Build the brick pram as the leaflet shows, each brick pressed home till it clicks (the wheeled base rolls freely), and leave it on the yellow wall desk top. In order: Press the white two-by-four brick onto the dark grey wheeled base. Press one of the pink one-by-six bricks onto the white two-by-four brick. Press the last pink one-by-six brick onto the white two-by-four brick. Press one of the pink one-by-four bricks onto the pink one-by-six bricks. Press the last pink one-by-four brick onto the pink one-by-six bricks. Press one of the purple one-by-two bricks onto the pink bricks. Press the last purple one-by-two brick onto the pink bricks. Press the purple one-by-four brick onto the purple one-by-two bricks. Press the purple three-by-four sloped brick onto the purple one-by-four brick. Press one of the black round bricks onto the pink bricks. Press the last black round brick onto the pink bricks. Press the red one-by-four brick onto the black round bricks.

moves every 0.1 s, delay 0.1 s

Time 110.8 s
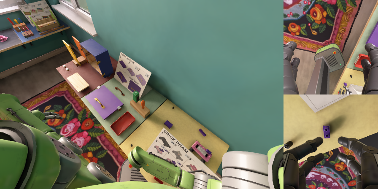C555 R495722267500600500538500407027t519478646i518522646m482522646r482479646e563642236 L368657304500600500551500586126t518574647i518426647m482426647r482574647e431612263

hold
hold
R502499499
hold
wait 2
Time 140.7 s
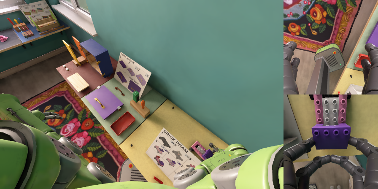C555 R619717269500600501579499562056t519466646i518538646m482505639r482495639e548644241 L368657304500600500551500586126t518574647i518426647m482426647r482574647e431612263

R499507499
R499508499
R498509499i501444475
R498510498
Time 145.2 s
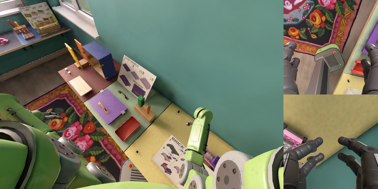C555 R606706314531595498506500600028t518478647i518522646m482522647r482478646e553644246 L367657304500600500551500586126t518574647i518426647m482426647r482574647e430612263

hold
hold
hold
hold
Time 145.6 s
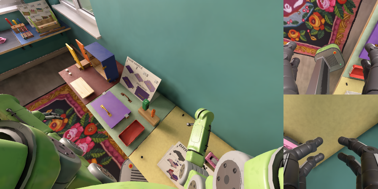C555 R608706312531595498506500600028t518478647i518522646m482522647r482478646e554643244 L369657302500600500551500586126t518574647i518426647m482426647r482574647e433612260

hold
hold
hold
hold
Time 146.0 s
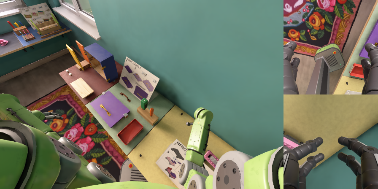C555 R606707314531595498506500600028t518478647i518522646m482522647r482478646e552644247 L367657304500600500551500586126t518574647i518426647m482426647r482574647e430612264

hold
hold
R499502506500495499500
R494505516500490498500 L500500500
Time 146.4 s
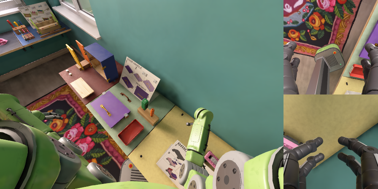C555 R606706314531595498506500600028t518478647i518522646m482522647r482478646e553644246 L368657304500600500551500586126t518574647i518426647m482426647r482574647e431612263

R490509528500485495500
R488511535501481493500
R486513538503477491500
R485513539504475489500
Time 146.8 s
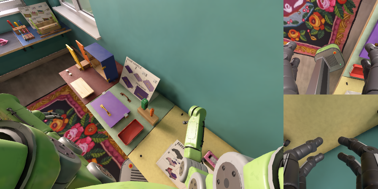C555 R603710324536593504486501599028t518478647i518522646m482522647r482478646e554644250 L368657304500600500551500586126t518574647i518426647m482426647r482574647e430612263

R485512539505474489500
R486511540506474490500
R489509541507476492500
R492507541506479494500
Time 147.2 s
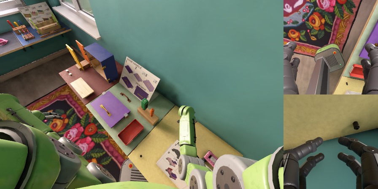C555 R597715342545586524452501588028t518478647i518522646m482522647r482478646e553644254 L368657304500600500551500586126t518574647i518426647m482426647r482574647e430612263

R495506536504484496500
R497507529503488498500
R500508518502491500500
R501508508501494500500
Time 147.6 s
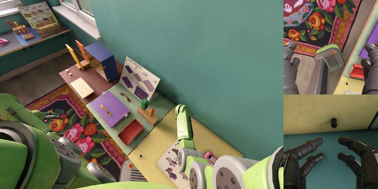C555 R595718357543581539433501574028t518478647i518522646m482522647r482478646e554643261 L368657304500600500551500586126t518574647i518426647m482426647r482574647e430612263

R501505501
hold
hold
hold
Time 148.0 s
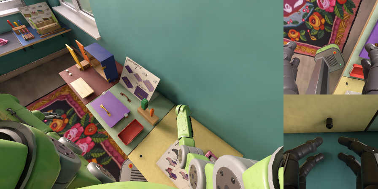C555 R595721360541581542429500570028t518478647i518522646m482522647r482478646e554643263 L367657304500600500551500586126t518574647i518426647m482426647r482574647e430612263

R501506500
R502513500
R503518500
R502519500
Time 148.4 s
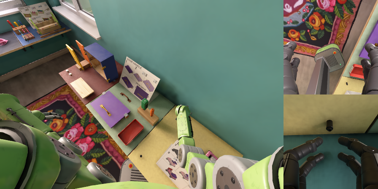C555 R595723360541581541429500570028t518478647i518522646m482522647r482478646e555643264 L368657304500600500551500586126t518574647i518426647m482426647r482574647e430612263

R501517499
R500513498t500503500i500498500m500497500r500502500
R501508498t500509500i500492500m500492500r500508500
R501505499t500504500i500497500m500497500r500503500
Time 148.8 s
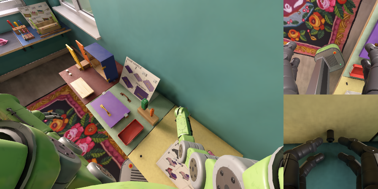C555 R595731360541581542429500570027t518479647i518522646m482522647r482478646e556642268 L368657304500600500551500586126t518574647i518426647m482426647r482574647e430612263

Rt500505498i500493498m500493498r500507498
Rt500503500i500499500m500498500r500502500
R500499500t500504500i500497500m500496500r500504500
Rt500498501i500502501m500497501r500503501
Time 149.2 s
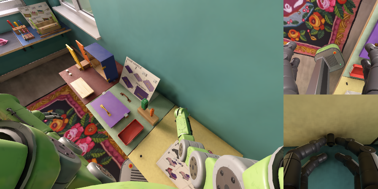C555 R596732360541581542429500570014t518486646i518516646m482515646r482485646e556642269 L368657304500600500551500586126t518574647i518426647m482426647r482574647e430612263

Rt500501500i500501500m500499500r500501500
Rt500505498i500494498m500495498r500505498
Rt500511496i500487495m500489495r500511495
Rt500512495i500483493m500485493r500514493
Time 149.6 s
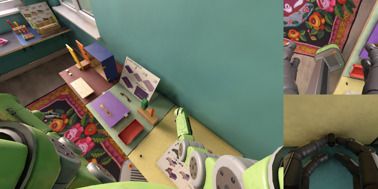C555 R595732360541581542429500570013t518487646i518516646m482512646r482488646e556642269 L368657304500600500551500586126t518574647i518426647m482426647r482574647e430612263

R501496499i500484494m500489495r500510495
R500491499i500484494r500508497
R500484499
R499478498500498501500
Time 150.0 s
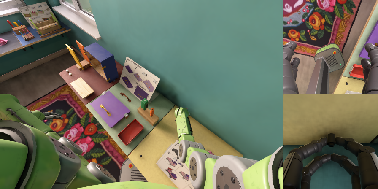C555 R596730360541581542429500570010t518489646i518515646m482506643r482494643e556642268 L368657304500600500551500586126t518574647i518426647m482426647r482574647e430612263

R496470498500491501500
R491463497500484500500
R485454496501479500500
R480446495501477500500
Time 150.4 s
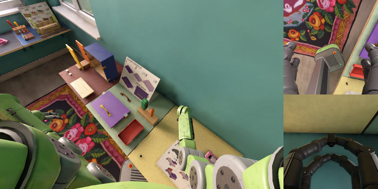C555 R593719359536581546421500562010t518489646i518515646m482506643r482494643e554644259 L368657304500600500551500586126t518574647i518426647m482426647r482574647e430612263

R478442494500477500500
R478441494500478500500
R481440494500478500500
R484440493500479500500
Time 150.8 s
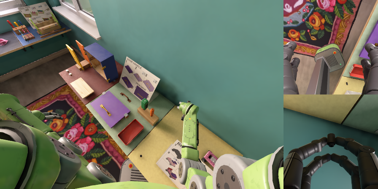C555 R584695358520581555406500534010t518489646i518515646m482506643r482494643e552643249 L368657304500600500551500586126t518574647i518426647m482426647r482574647e430612263

R489438491500479500500
R495438489500480501500
R504438487500480501500
R512440484499481501500
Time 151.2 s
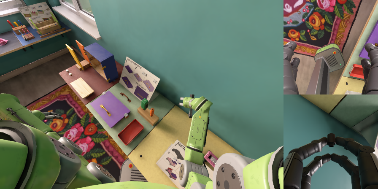C555 R578670354503581559400500505010t518489646i518515646m482506643r482494643e552641247 L368657304500600500551500586126t518574647i518426647m482426647r482574647e430612263

R522446479499481500500
R531456474499481500500
R537474466500481500500
R539491459500481500500
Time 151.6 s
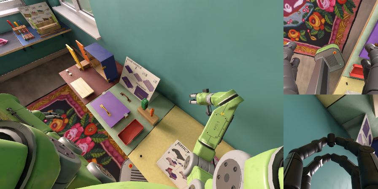C555 R585648346487581557402500478010t518489646i518515646m482506643r482494643e558636253 L368657304500600500551500586126t518574647i518426647m482426647r482574647e430612263

R536510455499482501500
R532524453499482501500
R527534453499482500500
R522538453499482499500
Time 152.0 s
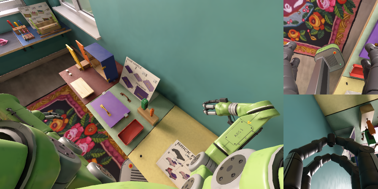C555 R599650329472580552412499453010t518489646i518515646m482506643r482494643e563633252 L367657304500600500551500586126t518574647i518426647m482426647r482574647e430612263

R519540453499482500500
R516542452499482500500
R514543452499481500500
R512543451499480499500
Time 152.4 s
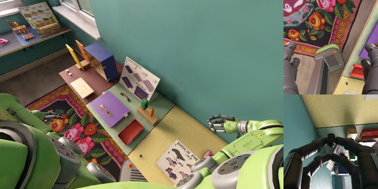C555 R606666309460581544427500432010t518489646i518515646m482506643r482494643e564631248 L368657304500600500551500586126t518574647i518426647m482426647r482574647e430612263

R511543452499480499500
R509544453499479500500
R508546456499479500500
R507549459499479499500
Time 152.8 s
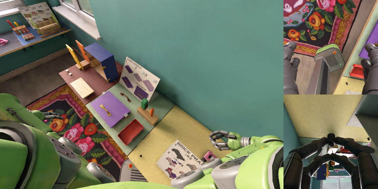C555 R610683290449580531449500414010t518489646i518515646m482506643r482494643e569628248 L367657304500600500551500586126t518574647i518426647m482426647r482574647e430612263

R505550464499479499500
R504549471499481499500
R503544480499485498500
R501537488499489498500
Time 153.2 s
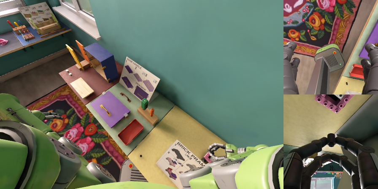C555 R612703275442580515476500403010t518489646i518515646m482506643r482494643e578629248 L367657304500600500551500586126t518574647i518426647m482426647r482574647e430612263

R500527494499492498500
R500518497499495499500
R500509498
hold
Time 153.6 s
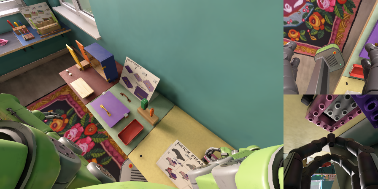C555 R612716272441580507488500401010t518489646i518515646m482506643r482494643e582632250 L367657304500600500551500586126t518574647i518426647m482426647r482574647e430612263

hold
R500499499500500499500
hold
R499501500
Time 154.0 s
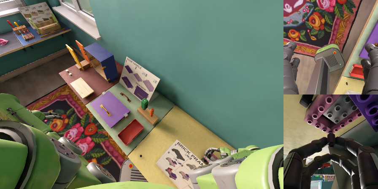C555 R612716272442581506489499401010t518489646i518515646m482506643r482494643e582632250 L367657304500600500551500586126t518574647i518426647m482426647r482574647e430612263

R497503500
R497503500
R498502500501500500500
hold
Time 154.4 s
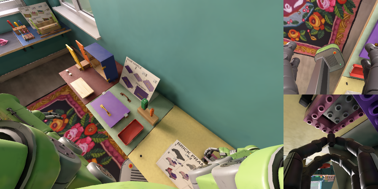C555 R612717272442581506489499401010t518489646i518515646m482506643r482494643e582632250 L367657304500600500551500586126t518574647i518426647m482426647r482574647e430612263

hold
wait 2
R499500499
R498500500
hold
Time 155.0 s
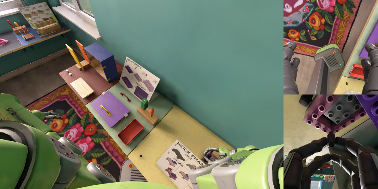C555 R611718272442581507489500401010t518489646i518515646m482506643r482494643e581633250 L367657304500600500551500586126t518574647i518426647m482426647r482574647e430612263

hold
hold
R501501499
R502502498
R501502499
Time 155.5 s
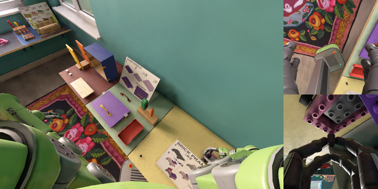C555 R611718272442581507489500401010t518489646i518515646m482506643r482494643e581633250 L367657304500600500551500586126t518574647i518426647m482426647r482574647e430612263

R499501499
R498501500
R498501499
R499501499
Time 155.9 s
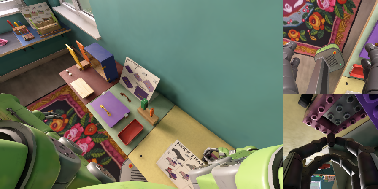C555 R611718272442581507489500401010t518489646i518515646m482506643r482494643e581633250 L367657304500600500551500586126t518574647i518426647m482426647r482574647e430612263

R500501499
hold
hold
R500501499
